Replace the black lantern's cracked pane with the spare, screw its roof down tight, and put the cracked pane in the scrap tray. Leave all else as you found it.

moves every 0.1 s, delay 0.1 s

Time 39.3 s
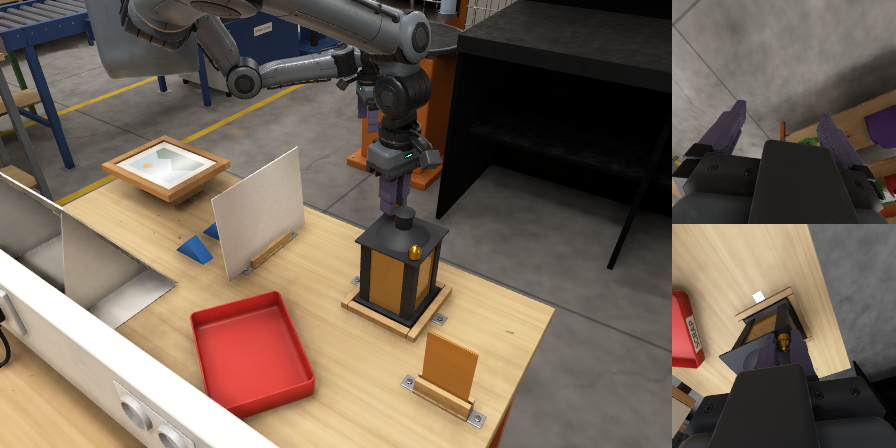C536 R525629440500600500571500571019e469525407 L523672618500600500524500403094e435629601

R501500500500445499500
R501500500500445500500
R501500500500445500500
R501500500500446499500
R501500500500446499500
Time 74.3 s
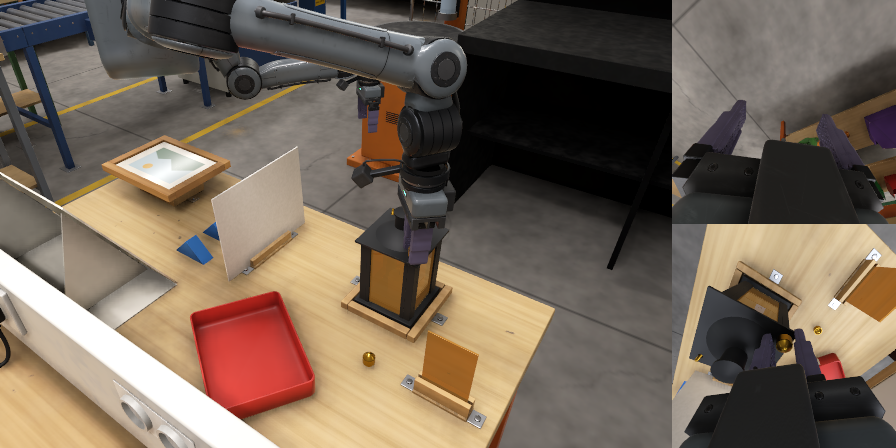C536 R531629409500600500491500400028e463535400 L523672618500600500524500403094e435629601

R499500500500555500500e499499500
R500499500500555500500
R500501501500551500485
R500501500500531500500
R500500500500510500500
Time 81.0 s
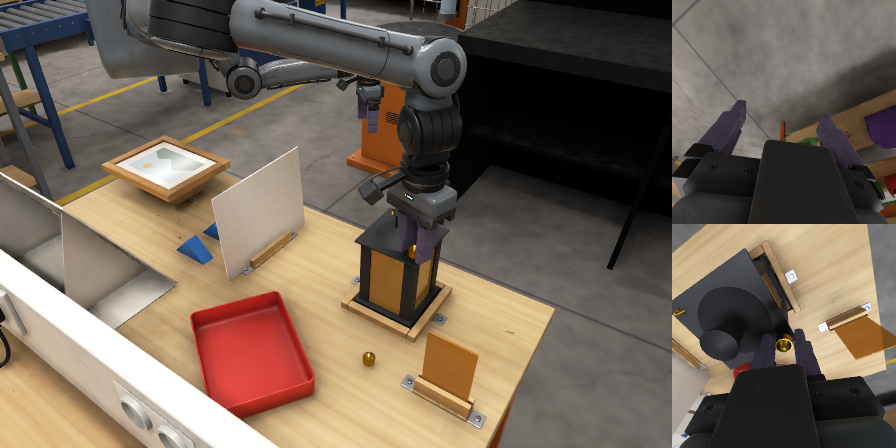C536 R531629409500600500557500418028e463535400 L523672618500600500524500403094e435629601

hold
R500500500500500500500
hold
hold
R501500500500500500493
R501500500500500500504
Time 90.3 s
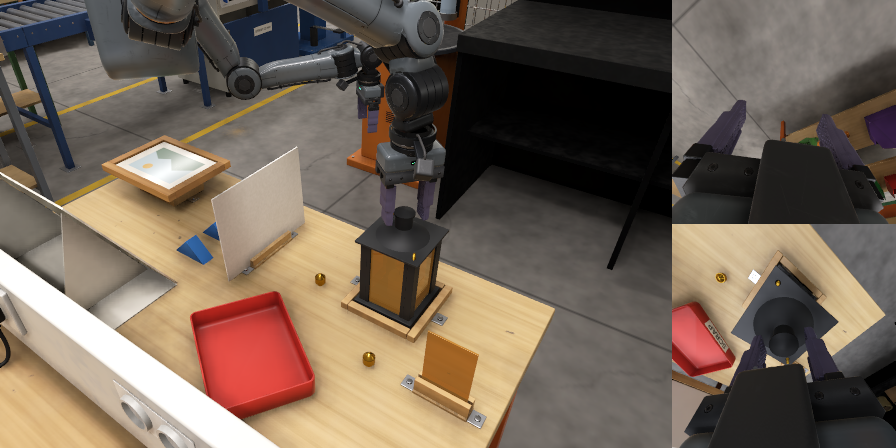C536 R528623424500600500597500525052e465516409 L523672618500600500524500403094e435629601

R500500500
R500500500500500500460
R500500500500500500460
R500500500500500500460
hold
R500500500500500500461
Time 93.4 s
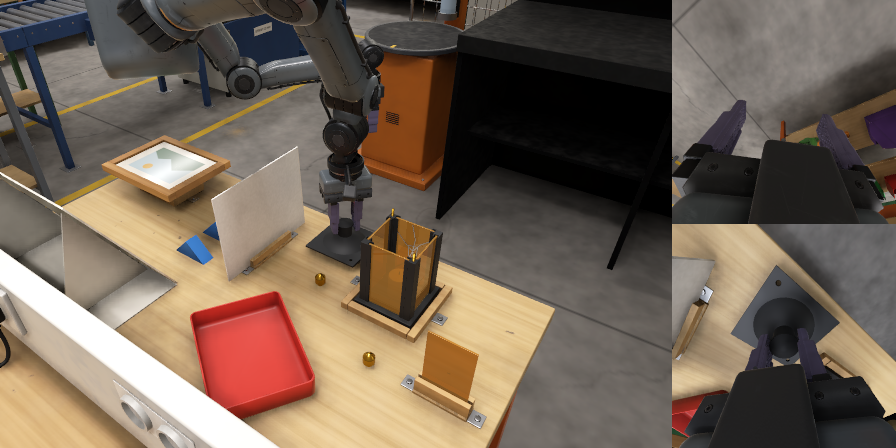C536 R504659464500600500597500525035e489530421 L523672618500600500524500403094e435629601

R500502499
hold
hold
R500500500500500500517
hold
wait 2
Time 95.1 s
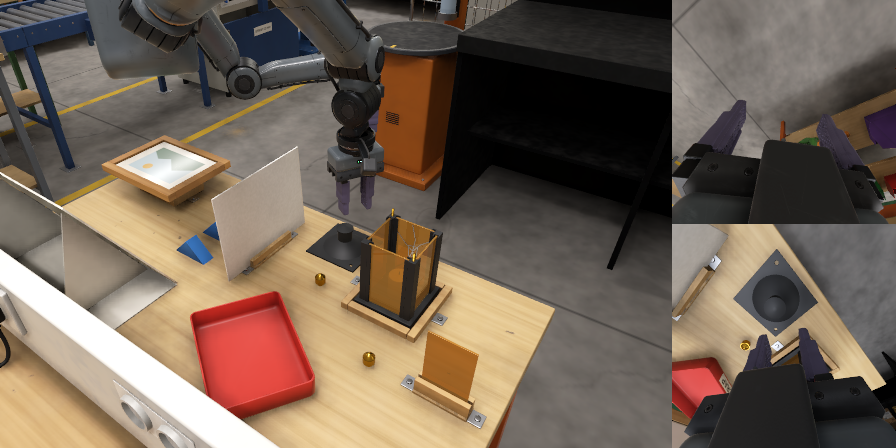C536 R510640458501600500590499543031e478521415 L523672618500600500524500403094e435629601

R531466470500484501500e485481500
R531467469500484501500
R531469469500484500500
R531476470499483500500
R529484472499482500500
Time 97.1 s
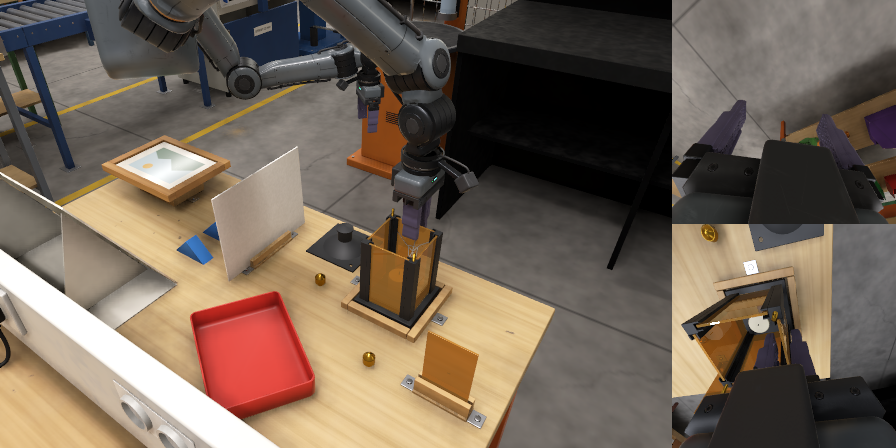C536 R535638434500600500557500582020e480518418 L523672618500600500524500403094e435629601

hold
R500499500500500500480
hold
R500500500
hold
hold
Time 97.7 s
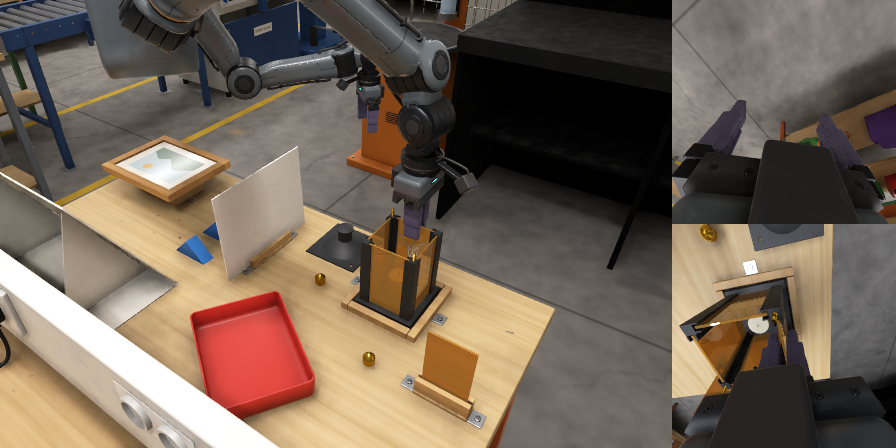C536 R535638434500600500557500582005e480518418 L523672618500600500524500403094e435629601

hold
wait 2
R500487500
R500472500
R501462500
R500458500
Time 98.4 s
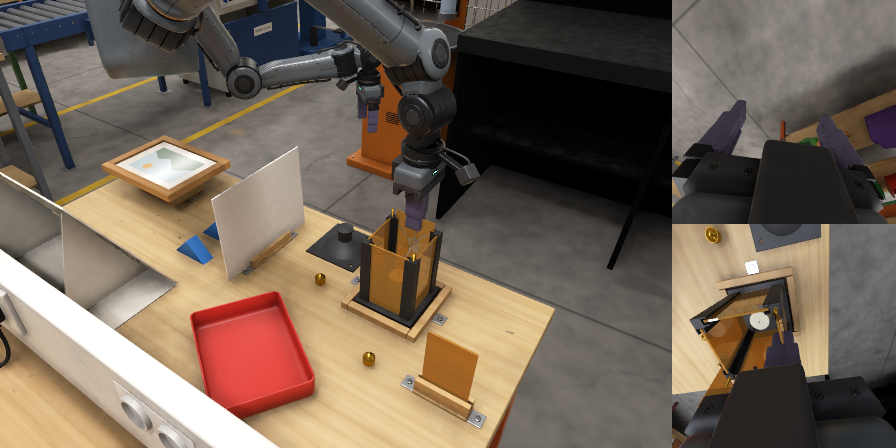C536 R535632434500600500557500582002e477515418 L523672618500600500524500403094e435629601

R500456500
R500456500
R500455499500499501500
R496457498501496501500e482478507
R480466490505490502500e470483496
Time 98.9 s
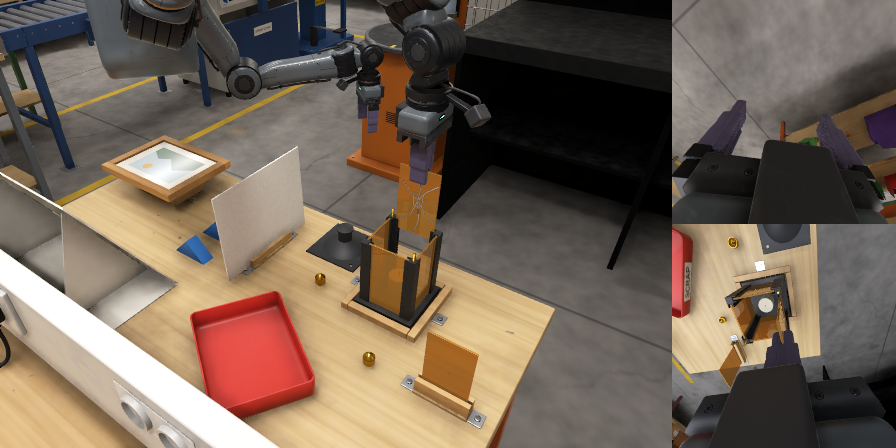C536 R535605434500600500556500583002e466501420 L523672618500600500524500403094e435629601

R461479481509483503500e459491484
R450495476510482502500e454498479
R446507474509484502500
R446512474509484501500
R446513474509484501500
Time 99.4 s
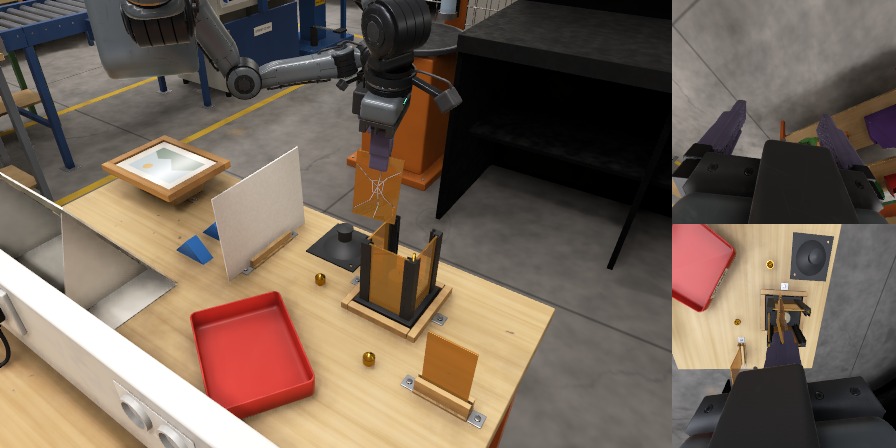C536 R514599423495599514532489594002e446499412 L523672618500600500524500403094e435629601

R445512473508485501500
R446512473508486500500
R446512473509485499500
R446514473509485499500
R449520474510484498500
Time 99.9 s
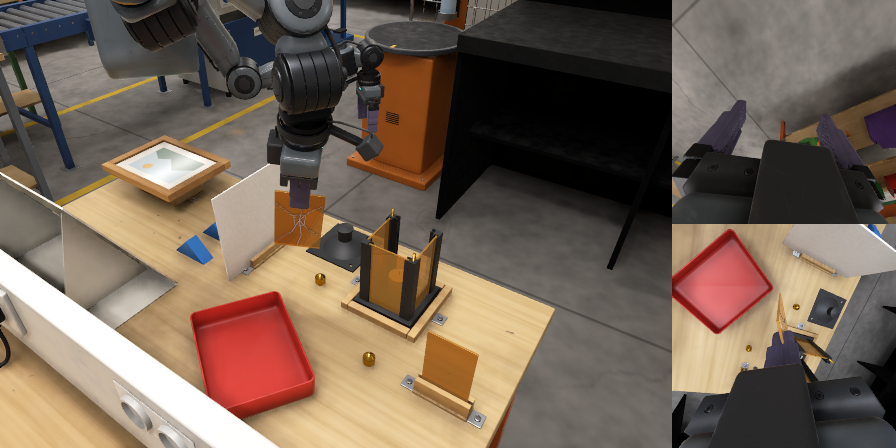C536 R480607407489595530501470595002e426497411 L523672618500600500524500403094e435629601

R454528477511483497500
R465538484511484497500
R476544490510485497500
R487539495508489498500
R495527498505493498500
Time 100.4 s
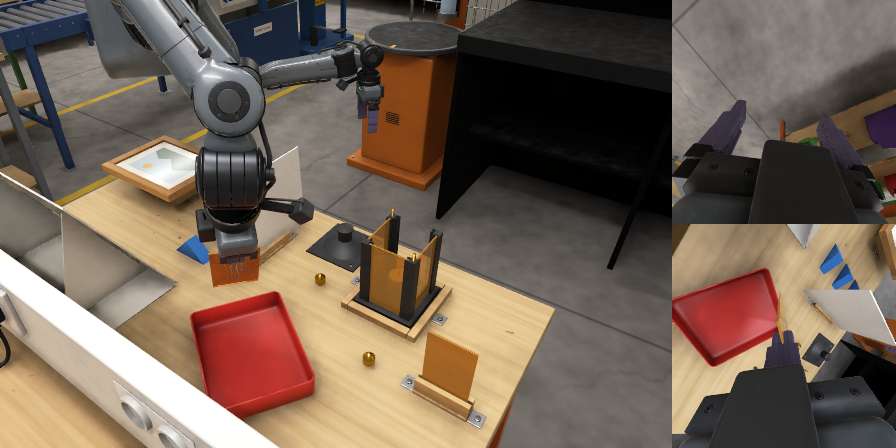C536 R461624398483588544474453585002e430504405 L523672618500600500524500403094e435629601

R499513500
R500504500
R501500500500500500500
hold
R501501500
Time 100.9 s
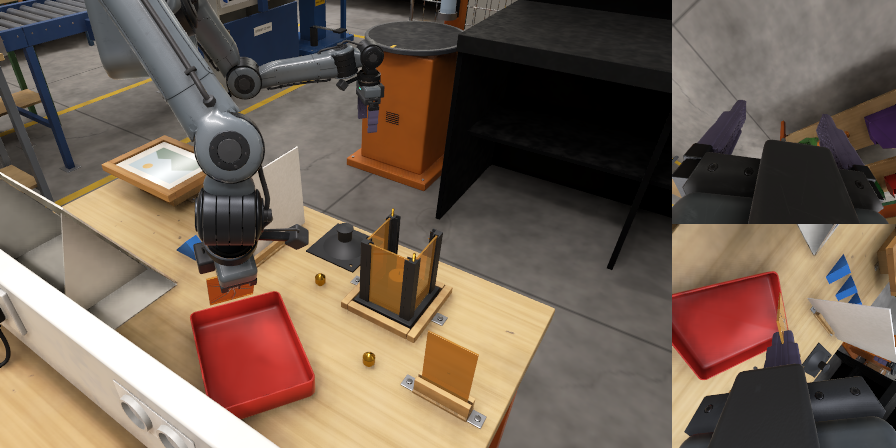C536 R460631397482587546468450581002e434510402 L523672618500600500524500403094e435629601

R502509503
R504517505
R503523504
R501525501
R500520500
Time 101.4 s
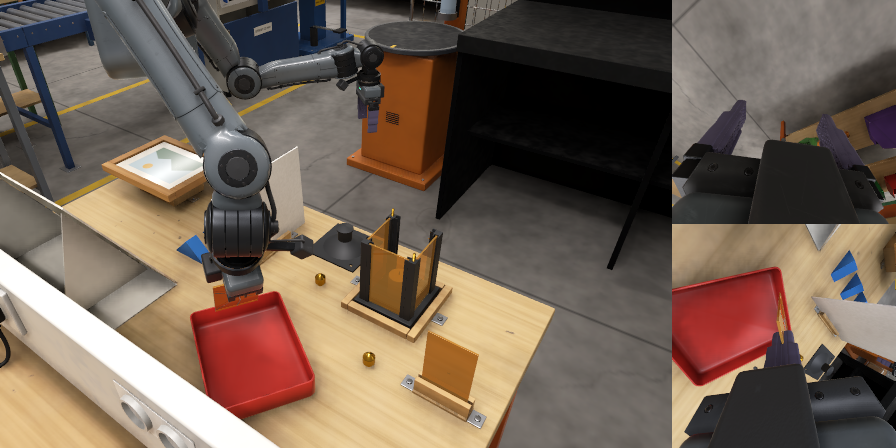C536 R461638399482587547468450580002e436515399 L523672618500600500524500403094e435629601

R500514500500500500528
R500507500
hold
hold
hold
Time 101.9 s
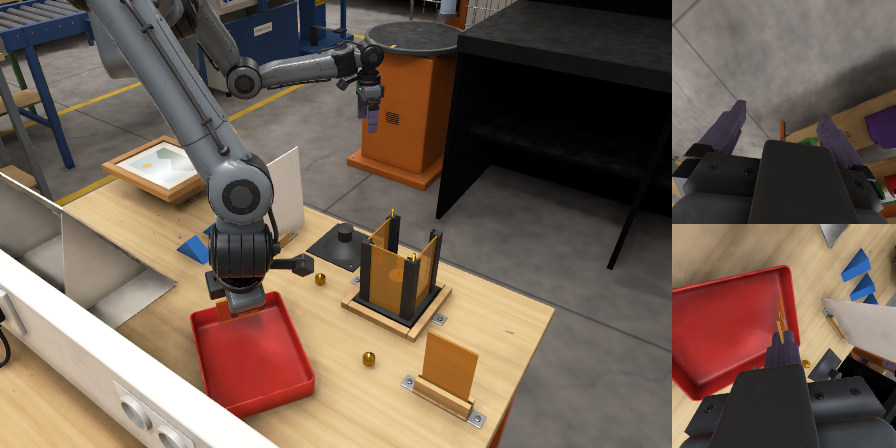C536 R461645399482586547468450580007e438519397 L523672618500600500524500403094e435629601

hold
R500501499
R501505497
R502510494
R504513490
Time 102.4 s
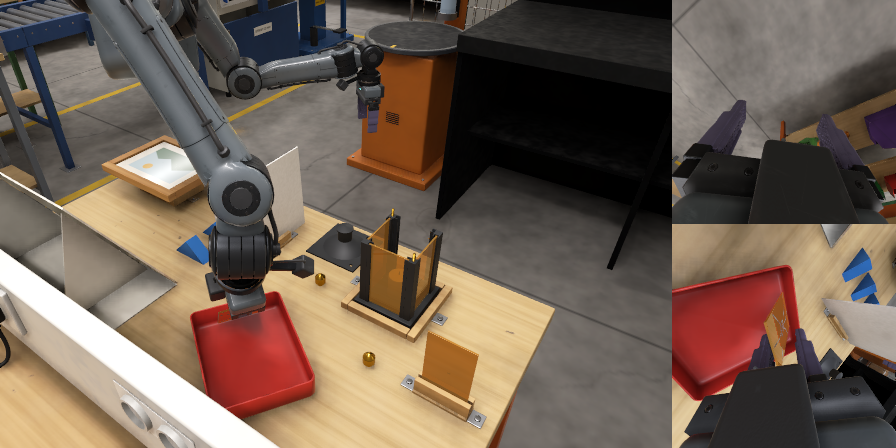C536 R461646398482587547468450580030e438520397 L523672618500600500524500403094e435629601

R506516486
R506518485
R506518485
R505518487
R505517489
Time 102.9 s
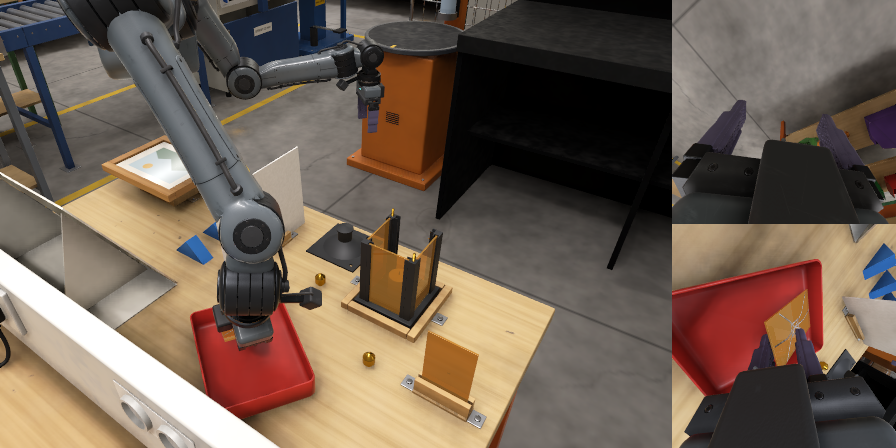C536 R464655391482586547468450580030e443530394 L523672618500600500524500403094e435629601

R503515492
R502513494
R502511495
R501508497
hold
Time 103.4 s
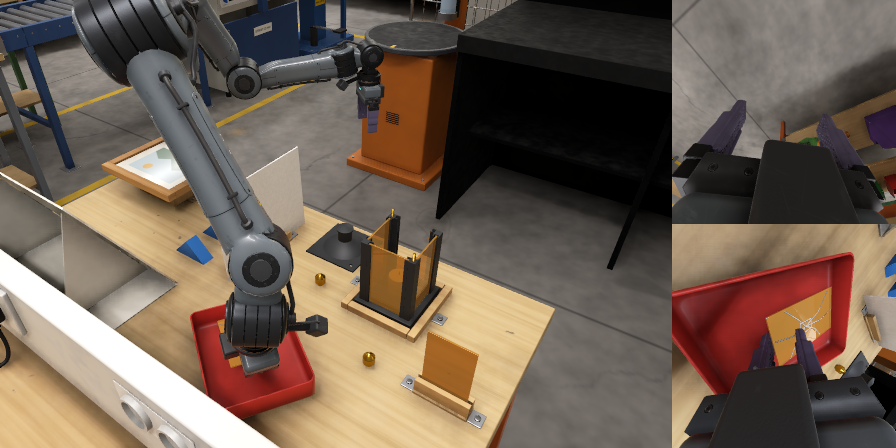C536 R466663386482586547468450580030e447539393 L523672618500600500524500403094e435629601

R500501499
hold
hold
hold
R500488501
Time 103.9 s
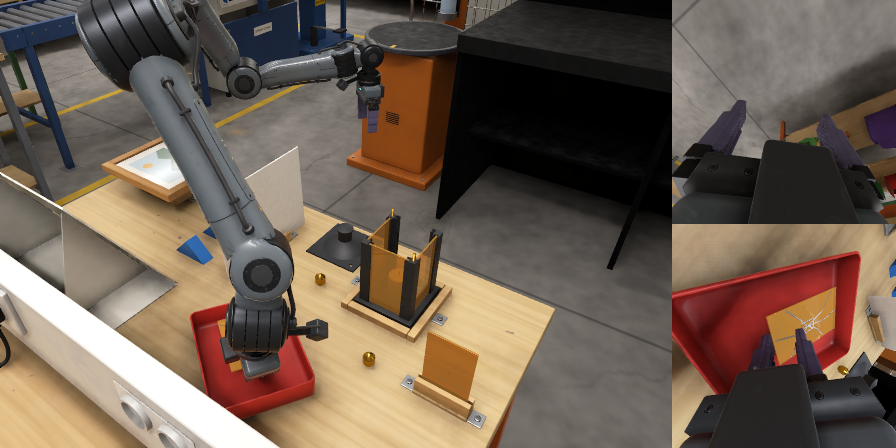C536 R466664386482587547468450580030e447540393 L523672618500600500524500403094e435629601

R501475500499501500494
R506463497496505501500
R513456495494509503500
R527459490491513504500
R540466487489515504500
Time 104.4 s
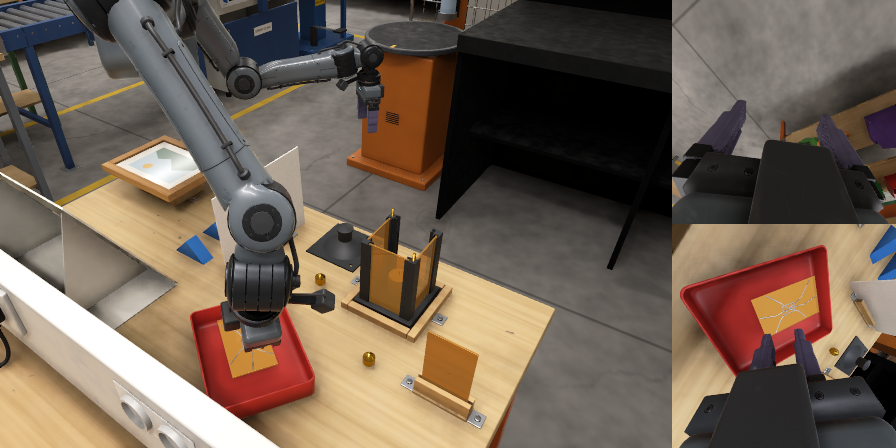C536 R470646384484590542478456587024e443527395 L523672618500600500524500403094e435629601

R547473485489516503500e507499502
R550477484490516503500
R550479484490516502500
R550479484490516501500
R549479484491515501500
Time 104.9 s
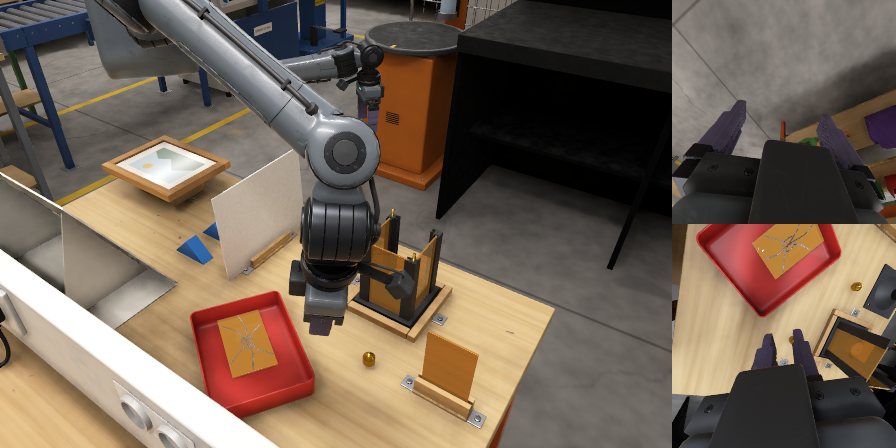C536 R497632376490596526508474596024e448525397 L523672618500600500524500403094e435629601

R548479484491515501500
R549479484490516500500
R549480484490516499500
R548486485491517498500
R546494485490518498500
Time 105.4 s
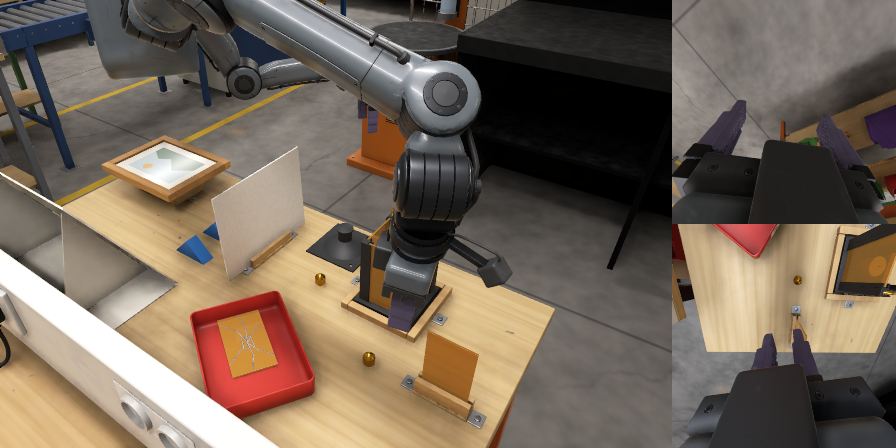C536 R527620366496599510542493591024e471528406 L523672618500600500524500403094e435629601

R533505489491516498500
R518513495494511497500
R506511497497506498500
R501505498
hold
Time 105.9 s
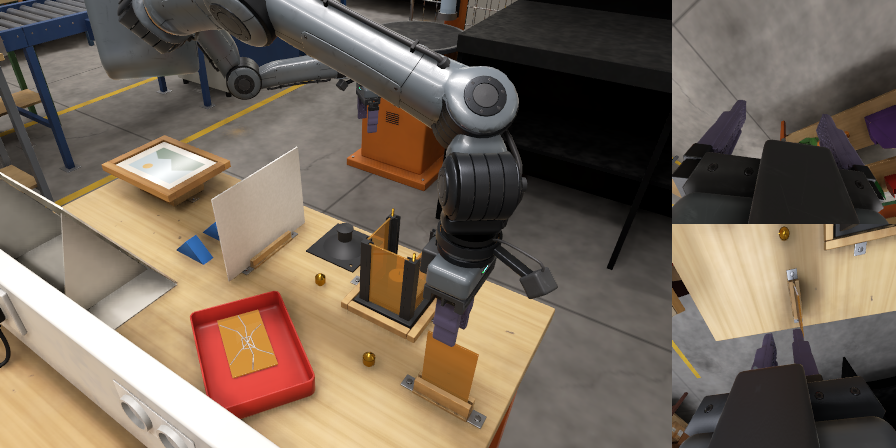C536 R536624363500600501558500582024e477532409 L523672618500600500524500403094e435629601

hold
R506506510
R512514519499500500500
R511527518
R506537511
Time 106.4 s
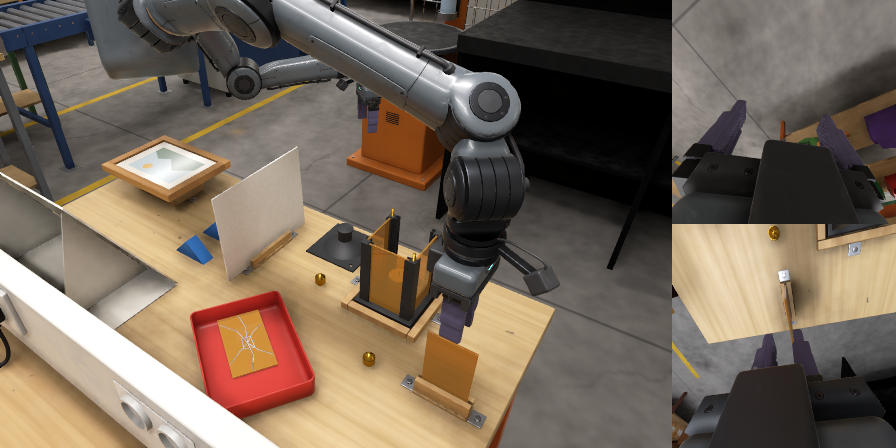C536 R540628368500600500557500582024e478533410 L523672618500600500524500403094e435629601

R501533504
R500522500
R501511499
hold
hold
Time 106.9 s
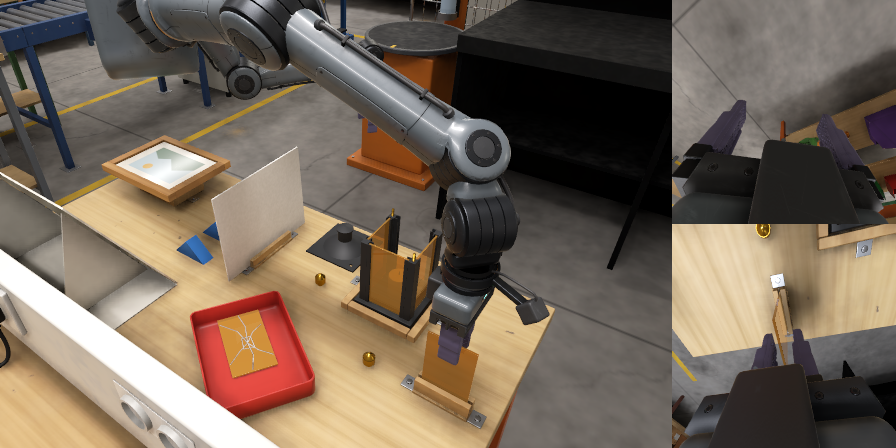C536 R541641370500600500558500582024e481540411 L523672618500600500524500403094e435629601

R500500500500500500476
hold
hold
hold
hold
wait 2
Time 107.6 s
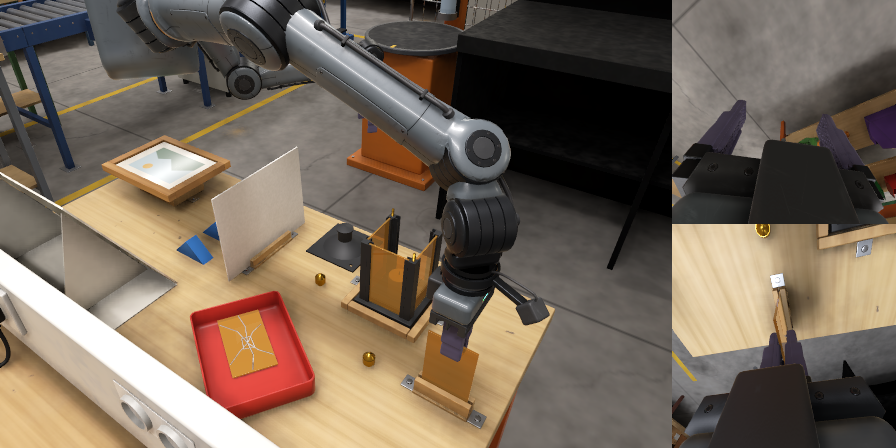C536 R541641370500600500558500582003e481540411 L523672618500600500524500403094e435629601

hold
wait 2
R500487500
R500474500
R500466500
R500461501
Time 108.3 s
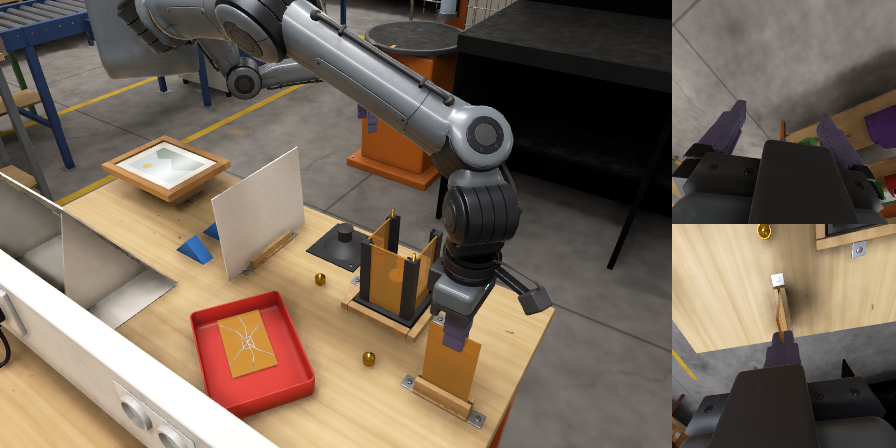C536 R541634370500600500558500582002e479534410 L523672618500600500524500403094e435629601

R500454507501500501500
R499449516
R498451529501500502500e489470505
R497457541
R496468551502499502500
